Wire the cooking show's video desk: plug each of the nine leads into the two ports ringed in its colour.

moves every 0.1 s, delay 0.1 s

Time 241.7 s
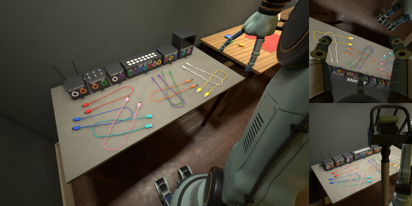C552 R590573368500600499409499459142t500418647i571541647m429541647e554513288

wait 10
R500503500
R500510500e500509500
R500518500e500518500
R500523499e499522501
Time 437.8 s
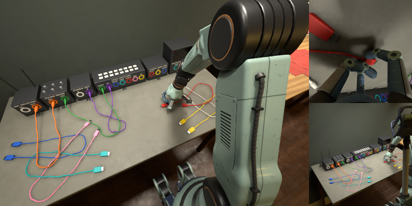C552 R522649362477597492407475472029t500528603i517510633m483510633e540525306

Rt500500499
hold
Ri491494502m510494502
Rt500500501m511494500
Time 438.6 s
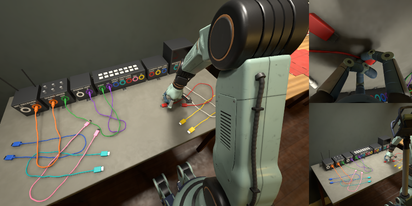C552 R522649362477597492407476472014t500529603i508503633m492502632e540525306

Ri486496489m515497488
Rt500500499
Rm514500490
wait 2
R500495500i487499491
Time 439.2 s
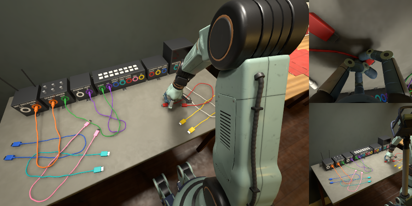C552 R522649362477597492407475472014t500528602i508499631m492498630e540525306

R500489500
R500476500
R500464500500501500500
R500455499500505500500
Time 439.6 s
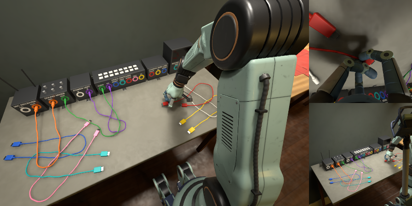C552 R522644362477597492407475472014t500528602i508499630m492498630e540523303

R500454499500511500500
R500468500500521500500
R500485500500530500500
R500495499499534500500
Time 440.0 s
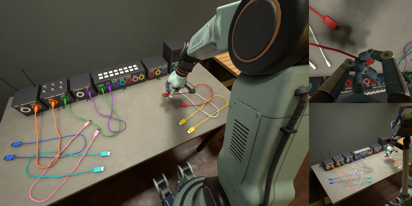C552 R522626362476597497404476490014t500528602i508499630m492498630e542516292

R500498499500536500500
R499499499500536500500
R499499499500537500500
R500500499500537500500
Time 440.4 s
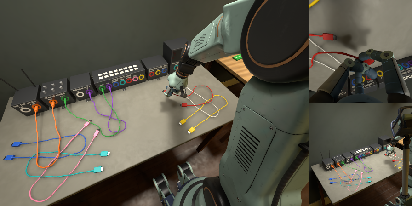C552 R522625362478597509412476540014t500528602i508499630m492498630e542513285

R500499499500537501500
R499499499500537501500
R499499500500537500500
R499500500500537500500
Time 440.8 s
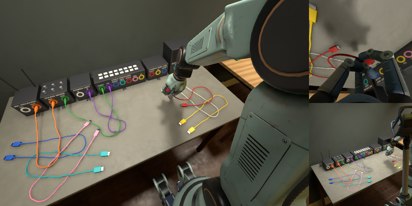C552 R522625362487597520447476581013t500528602i508499630m492498630e541511280

R499499500500537500500
R499499500500535500500
R499499500500531500500
R500499500500522500500
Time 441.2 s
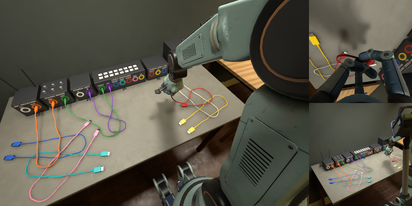C552 R522624362499597524496476597014t500528602i508499630m492498630e540511279

R500500500500514500500
R500500500500507500500
hold
hold
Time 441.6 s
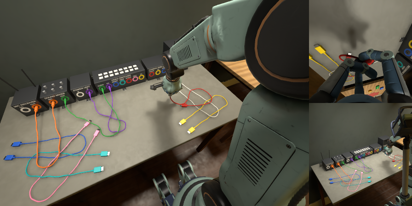C552 R522624362505597523519476595014t500528602i508499630m492498630e540511280

hold
B500498500
B500495500
B500494500
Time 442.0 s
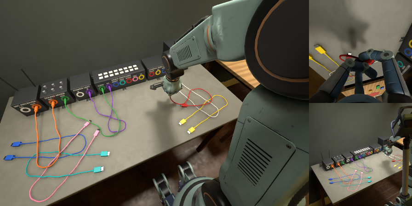C552 R522624362505597523519476595013t500528602i508499630m492498630e540511280

hold
hold
hold
R496500506500496500500
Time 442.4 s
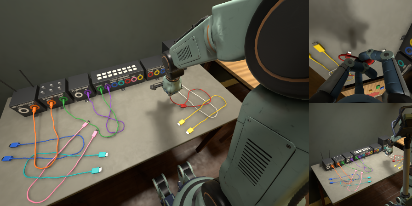C552 R522624362505597523519476595014t500528602i508499630m492498630e540512280

R493501514500491499500
R486501526501484498500
R479501537502477498500
R475502544502472498500
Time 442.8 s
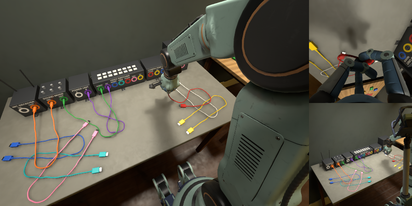C552 R519624368503597524506476597013t500528602i508499630m492498630e538513285

R474503546502471498500
R475508545503474498500
R479515540503480499500
R484524532502488500500
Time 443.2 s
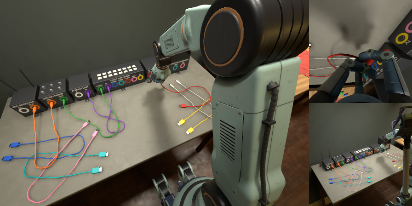C552 R508627388496596526466474590014t500528602i508499630m492498630e533522299

R488530526501495500500
R491524520
R494514514
R497506507
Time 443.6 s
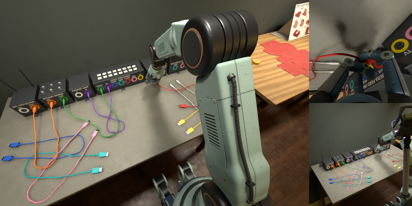C552 R502637400494596526456474586014t500528602i508499630m492498630e529532311

hold
hold
hold
hold
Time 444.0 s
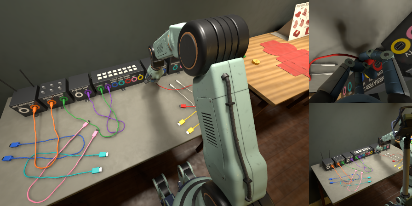C552 R501639402493596527456473586014t500528602i508499630m492498630e528533313

hold
R501500500
hold
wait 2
R498498503499500502500
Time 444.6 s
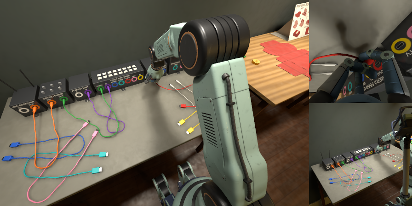C552 R501639402493596527456473586014t500528602i508499630m492498630e529533313

R496497506498500503500
R495498507498501504500
R495498506499501504500
R498500506499500502500
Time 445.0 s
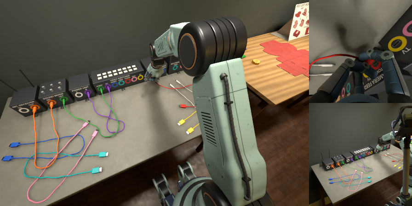C552 R500638404490596525457473586014t500528602i508499630m492498630e529535315

R501503505
R502504505
R501502505
R499501505
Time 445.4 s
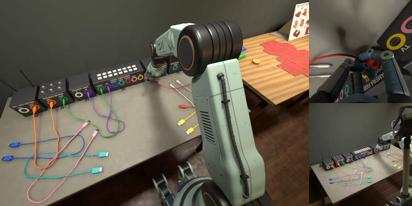C552 R500639406488596524458473587014t500528602i508499630m492498630e529537317

R497499505501500501500
R496499506505500503500
R496500508509500504500
R495501510508500503500
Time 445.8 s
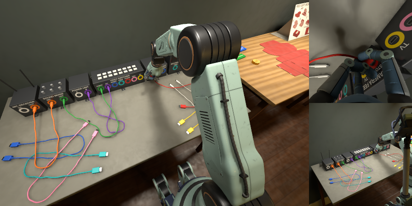C552 R499639408486595527458470586015t500528602i509496629m492495628e529537317

R495500511505500502500
R495500512
R495501511
R497500505m512505495
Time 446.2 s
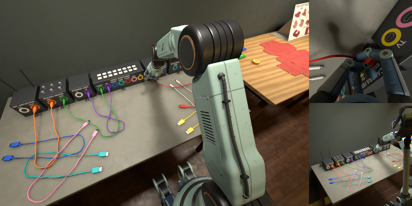C552 R498639411483593534460462583018t500528602i509493627m492492626e529537317

R500500500
R501500496
R502500494
R502501495
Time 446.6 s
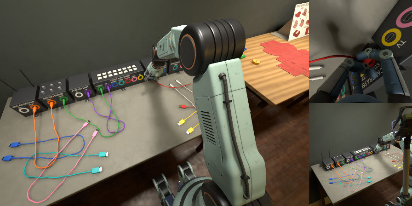C552 R498639409483592535460461583016t500528602i508495628m492494627e529536316

hold
hold
hold
R500500500t500477522i508509503m492509504
R499500501t500454531i512512504m488513505
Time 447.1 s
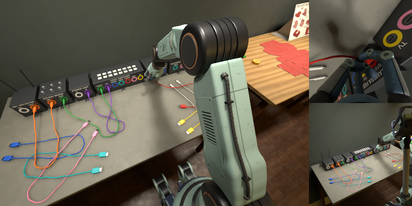C552 R499639408483592534460462583014t500528602i508499630m492497629e530535315

Rt500457526i514513504m486515505
Rt500469513i511513503m489514503
R500500500t500478508i505510501m494514502
R502500495t500482507i498501500m502502500
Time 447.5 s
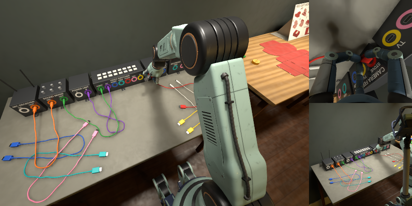C552 R498638409483592535460461583021t500490628i520511633m480510633e530535315

R504493491t500484507i496496499m505496499
R506484488t500488506i495495499
R509476482
R512471476500498500500t500505499
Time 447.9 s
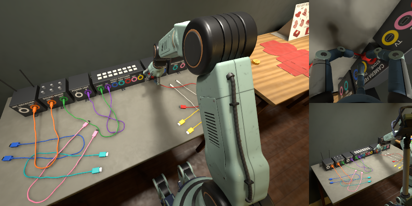C552 R500635405483592534460462583031t500472635i518511633m482511633e531531311

R518476470499495499500t500509497
R524484464499491499500t500509497
R530489457498488499500
R534490452498485499500
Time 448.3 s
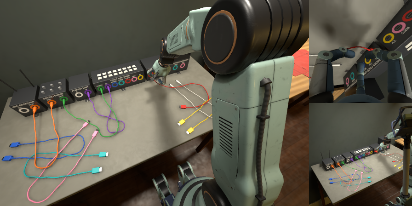C552 R507625392481593533453462580024t500478633i516510632m483510632e536521299

R537493453497481498500t500501500
R539495456496478497500
R539497463496474497500
R537499470497472496500
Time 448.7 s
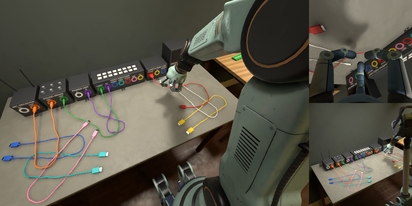C552 R523621372475594524433466565023t500480633i516509632m483510632e542513284

R532501478497473496500
R525502487497476496500
R518506502498478496500
R512509515499480497500
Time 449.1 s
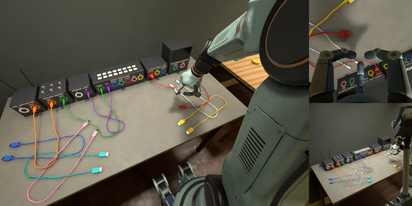C552 R537621361473596510411471535023t500480633i516509632m483510632e545512283

R511516520499481497500
R513521518499484497500
R517524505500490498500
R521525492
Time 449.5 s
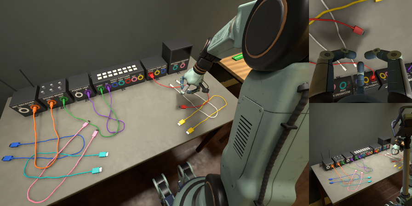C552 R542627368475597501404475509023t500480633i516509632m483510632e547517295

R518519488
R512513491500500500500
R506506496
hold
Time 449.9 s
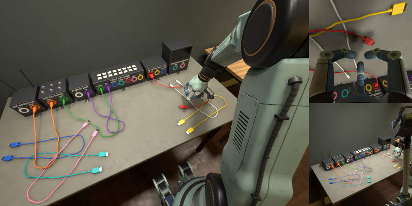C552 R550636364475597501403475506023t500480633i516509632m483510632e549519298

hold
hold
Rt500513505
Rt500518500
Rt500523491
